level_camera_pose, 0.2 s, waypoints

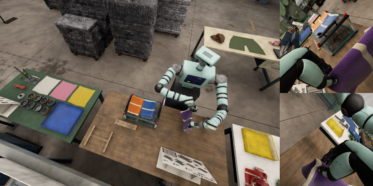R 551 1057 464, 0 100 1, 95 1 -30, 4, tips 12 32 103, 18 49 105, 4 49 105. L 499 1057 301, 0 100 0, 96 0 -29, 5, tips 14 -23 105, 19 -40 105, 4 -42 105. Base. Camera 2125, 2 85 53, 100 -2 0
R638764366500600501595501470004t500500500i500500500m500500500 L625764325500600500596500471005t500500500i500500500m500500500 B500500500

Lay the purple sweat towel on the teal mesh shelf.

R637764366500600501595500470000t502514495i499488495m500494497 L624764325500600500596500471000t501475491i497514493m500507497 B499439499
